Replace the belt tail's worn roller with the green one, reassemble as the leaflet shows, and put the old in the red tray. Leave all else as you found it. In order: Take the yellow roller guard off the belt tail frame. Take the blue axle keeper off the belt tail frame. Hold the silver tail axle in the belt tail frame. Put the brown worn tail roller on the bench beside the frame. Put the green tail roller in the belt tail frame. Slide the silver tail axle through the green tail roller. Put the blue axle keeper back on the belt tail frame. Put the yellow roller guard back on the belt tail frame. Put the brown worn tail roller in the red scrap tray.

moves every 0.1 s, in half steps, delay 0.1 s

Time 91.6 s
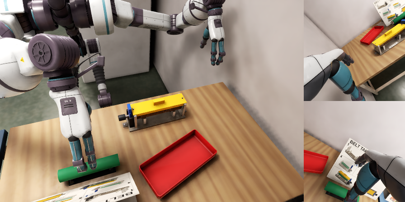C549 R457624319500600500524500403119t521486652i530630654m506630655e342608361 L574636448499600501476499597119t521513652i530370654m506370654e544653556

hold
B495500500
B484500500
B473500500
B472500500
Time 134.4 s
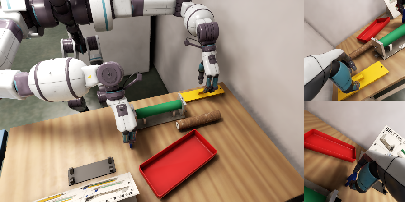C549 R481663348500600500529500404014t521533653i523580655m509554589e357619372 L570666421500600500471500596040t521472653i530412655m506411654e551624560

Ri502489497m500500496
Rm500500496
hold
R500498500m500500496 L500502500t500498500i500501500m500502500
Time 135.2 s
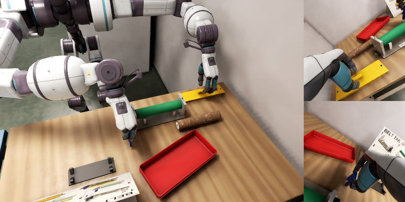C549 R481660349500600500529500404014t521533653i524581655m509554580e358618372 L570669421500600500471500596031t521468653i530416655m506416654e551624560

R501414541e510448501 L500526500t500497500i500505500m500505500
R499416561500498500500e508452502 L500510500t500496500i500505500m500505500
R498428580e506462503 Lt500496500i500505500m500505500
R495446586501498502500e514472504 Lt500496500i500505500m500505500
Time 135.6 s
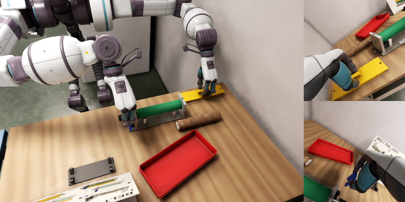C549 R481642358501600499529499404014t522533653i524580655m509555580e358609373 L570673421500600500471500596021t521464653i530423655m506422655e551625560

R496474581e514482504 Lt500496500i500505500m500505500e500496500
R500498563501498502500e506476503 Lt500496500i500505500m500505500
R500516539e499468503 Lt500496500i500505500m500505500
R498528520e496484500 L500502500t500501500i500501500m500502500
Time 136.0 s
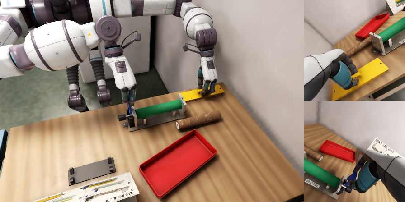C549 R480638374501600499531499405014t522533653i524580655m509555580e360603373 L570673421500600500471500596012t522460653i530428655m506428655e551624560

R500524507 Lt500497499i500503499m500501499
R500514500 Lt500494498i500503498
R502506499 Lm500501499
Lt500493499i500503499m500502499
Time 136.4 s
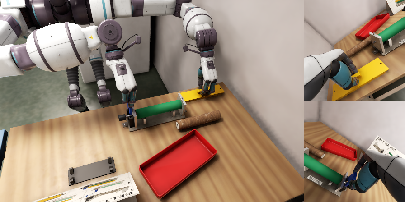C549 R480642375500600500531500405014t522533653i524580655m509555580e360602373 L570673421500600500471500596011t521460653i530429654m506428655e551625560

R500502500 Li500504499
hold
Lm500503499
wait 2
R501500497
R500504496501504502500
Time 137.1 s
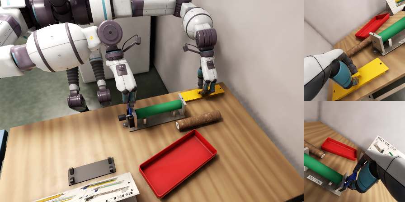C549 R480643375500600500531500405014t522533653i524580655m509555580e360602373 L570673421500600500471500596010t521459654i530429655m505429655e551625560

R500508493501506502500
R501510495
R502512499
R501512502
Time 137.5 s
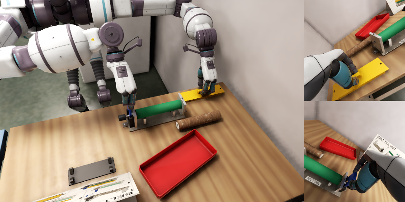C549 R480644374499600500528501404014t522533653i524580655m509555580e361603373 L570673421500600500471500596010t521459654i530429655m505429655e551625560

R500512500
R500512500
R500512500
R500512500
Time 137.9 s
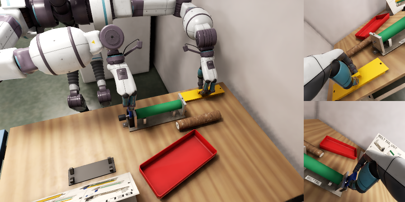C549 R480646374499600500528500404014t522533653i524580655m509555580e361604373 L570673421500600500471500596010t521459654i530429655m505429655e551625560

R500512500
R500512500
R500512500
R500512500
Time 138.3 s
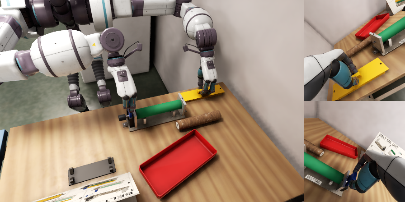C549 R480649374499600500528500404014t522533653i524580655m509555580e361606373 L570673421500600500471500596010t521459654i530429655m505429655e551625560

R500512500
R499512498e497502499
R499512498e497502499
R500510500e500502500
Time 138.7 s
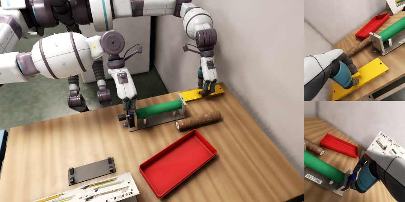C549 R480652374499600500528500404014t522533653i524580655m509555580e360607373 L570673421500600500471500596010t521459654i530429655m505429655e551625560

R500512500e500504500
R500500500
hold
hold
